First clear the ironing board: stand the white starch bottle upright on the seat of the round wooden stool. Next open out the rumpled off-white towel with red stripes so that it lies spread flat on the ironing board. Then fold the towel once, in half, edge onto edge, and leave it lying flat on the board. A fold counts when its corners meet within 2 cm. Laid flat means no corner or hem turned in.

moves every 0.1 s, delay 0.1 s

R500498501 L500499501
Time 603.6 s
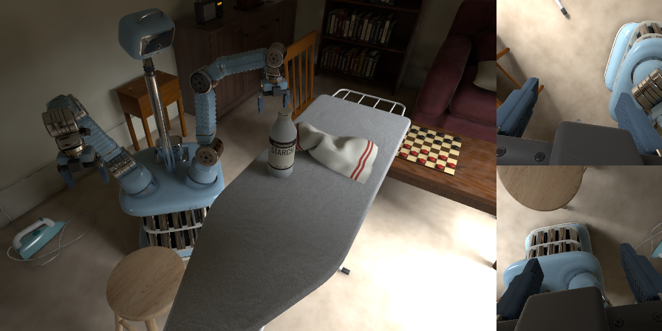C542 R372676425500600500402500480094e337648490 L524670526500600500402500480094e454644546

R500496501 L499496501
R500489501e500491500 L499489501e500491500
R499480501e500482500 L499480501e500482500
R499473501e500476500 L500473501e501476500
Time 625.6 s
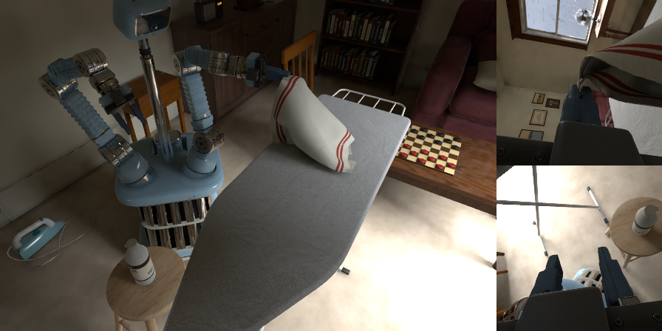C542 R417639455558573464431520431045e323631514 L528602475594504465497600501002e437631560

R537481525487489487500 L485459504498502496500
R537480526487489487500 L484459503498502496500
R536480526487488487500 L483459503
R537480527486488488500 L480460504499500497500
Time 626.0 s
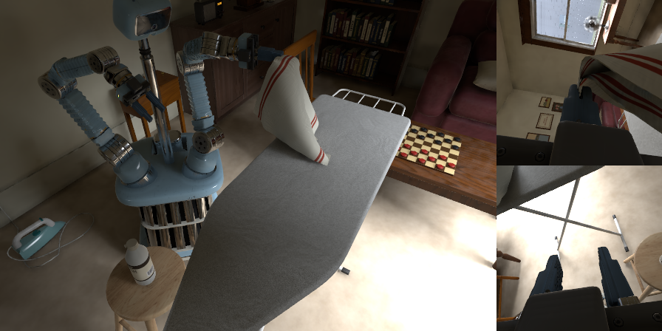C542 R430633464572558463444518419045e321632516 L523589476593499463501600500002e440630559

R536480526487489488500 L477464505499498496500
R537480527487489488500 L472468506498495496500
R536481526487488487500 L468472507498493496500
R535481527487488488500 L467477507499492497500
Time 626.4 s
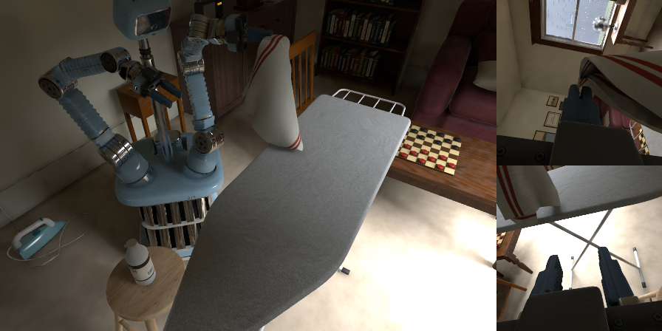C542 R444626474586539466459511409045e322632515 L513576478594495467504600498002e438629554

R533481526487489488500 L469481507499492497500
R527484522489491490500 L476485506499494498500
R521488516492493492500 L482489504499495498500
R512492510 L490493503
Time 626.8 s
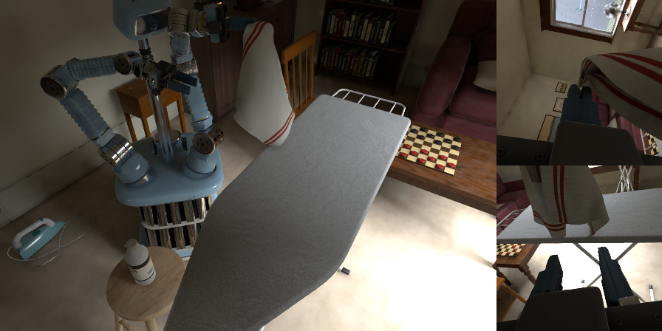C542 R456619484594520474473501404045e326630513 L502569480597492476508600498002e433629549

hold
hold
hold
hold
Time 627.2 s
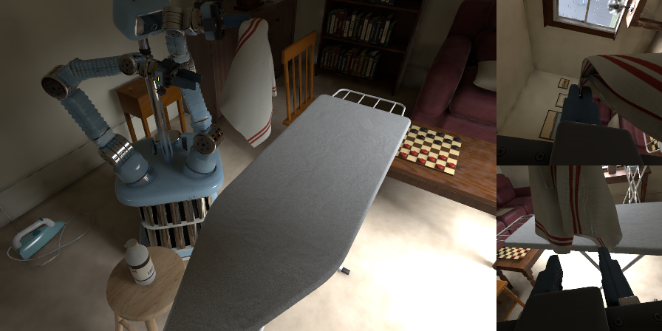C542 R458618485595517476475500403045e326630512 L500568480597491478509600498002e432629548

hold
hold
R500498501
hold
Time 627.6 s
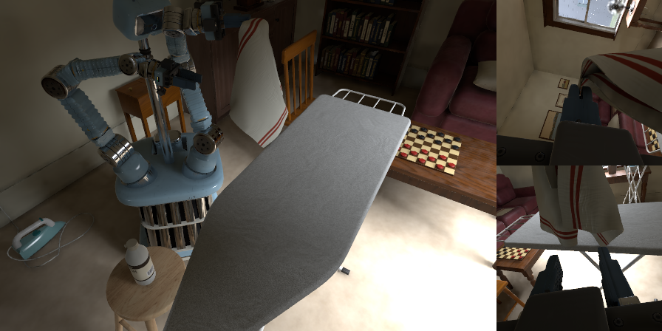C542 R458618485595517476475500403045e326630512 L500568480597491477509600498002e432629548

hold
hold
hold
hold
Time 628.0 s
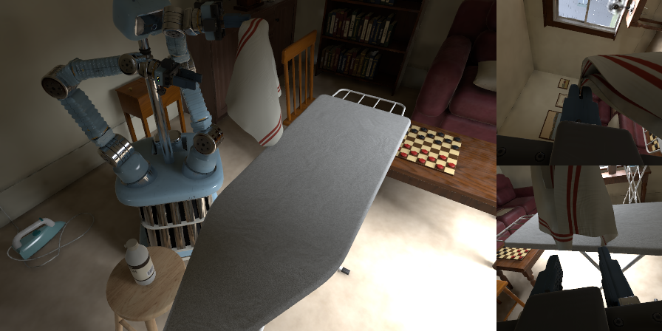C542 R458618486595517476475500403045e326630512 L500568480597491477509600498002e432629548

hold
hold
hold
hold
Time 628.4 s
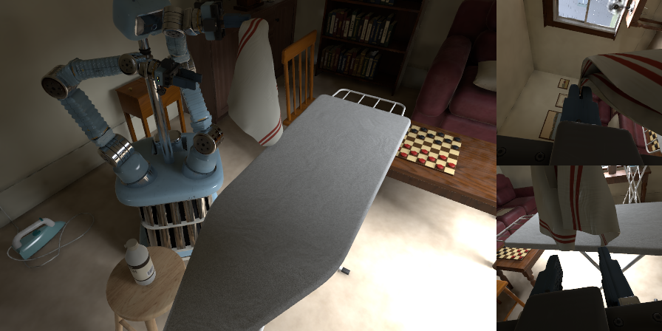C542 R458618485595517476475500403045e326630512 L500568480597491477509600498002e432629548

hold
hold
hold
hold
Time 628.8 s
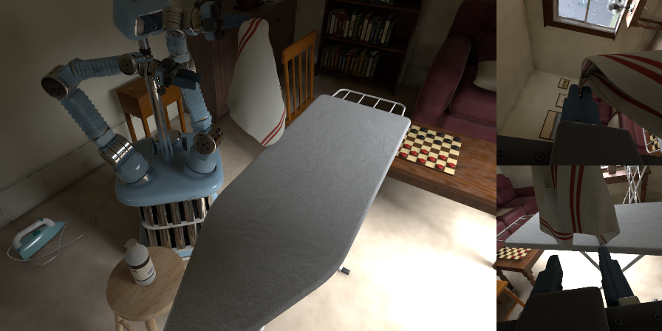C542 R458618486595517476475500403045e326630512 L500568480597491477509600498002e432629548

hold
hold
hold
hold
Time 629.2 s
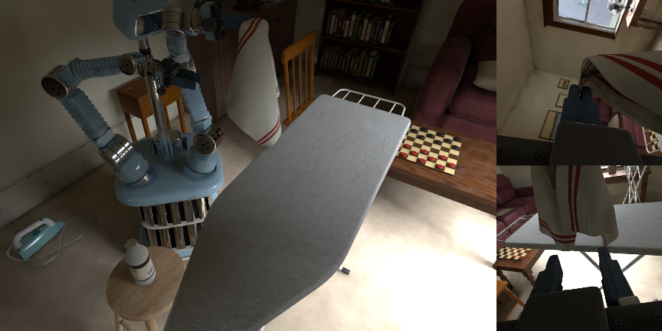C542 R458618486595517476475500403045e326630512 L500568480597491477509600498002e432629548

hold
hold
hold
hold
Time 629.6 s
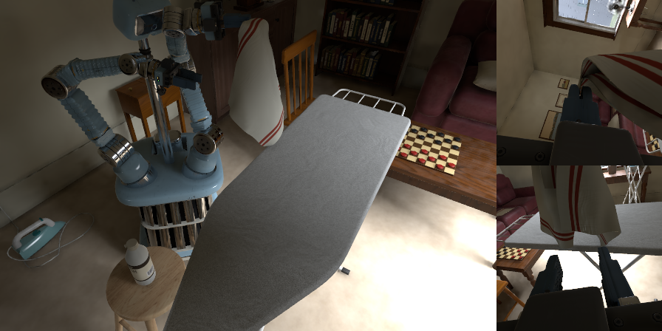C542 R458618486595517476475500403045e326630512 L500568480597491477509600498002e432629548

hold
hold
hold
hold
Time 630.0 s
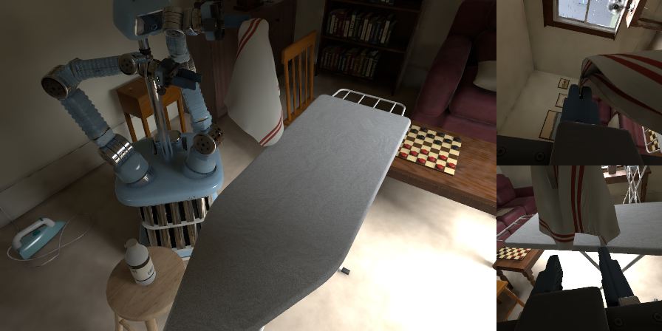C542 R458618486595517476475500403045e326630512 L500568480597491477509600498002e432629548

hold
hold
hold
hold
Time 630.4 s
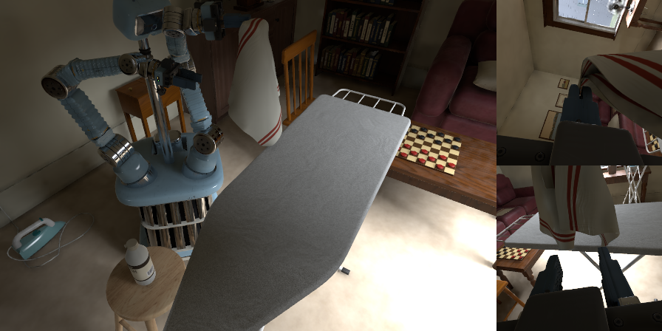C542 R458618486595517476475500403045e326630512 L500568480597491477509600498002e432629548

hold
hold
hold
hold
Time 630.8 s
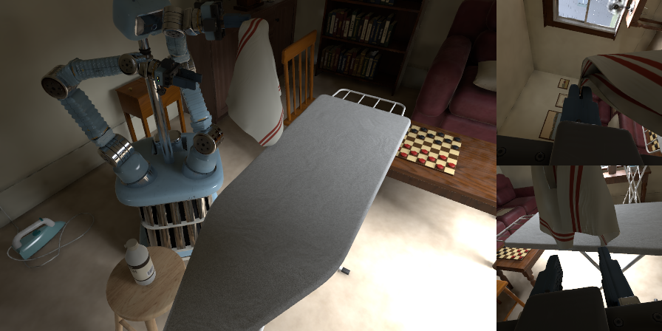C542 R458618486595517476475500403045e326630512 L500568480597491477509600498002e432629548

hold
hold
hold
hold
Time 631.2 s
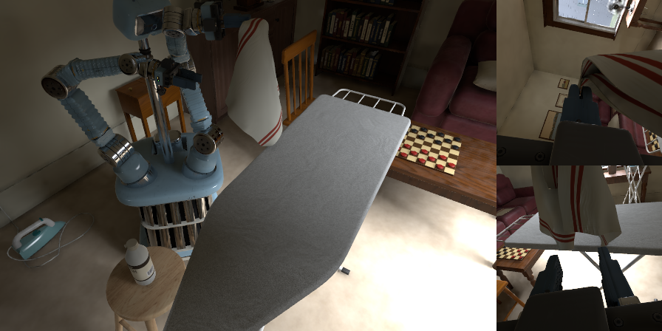C542 R458618486595517476475500403045e326630512 L500568480597491477509600498002e432629548

hold
hold
hold
hold
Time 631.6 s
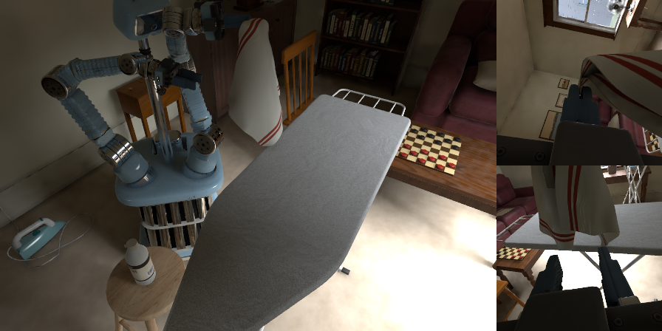C542 R458618486595517476475500403045e326630512 L500568480597491477509600498002e432629548

hold
hold
hold
hold
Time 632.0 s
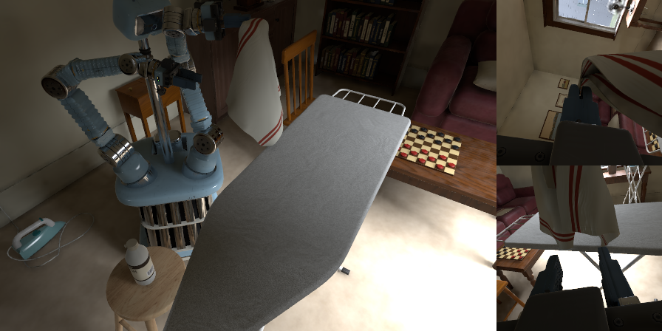C542 R458618486595517476475500403045e326630512 L500568480597491477509600498002e432629548

hold
hold
hold
hold
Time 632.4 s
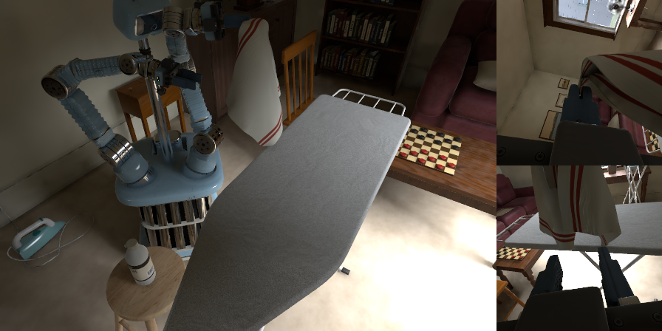C542 R458618486595517476475500403045e326630512 L500568480597491477509600498002e432629548

hold
hold
hold
hold
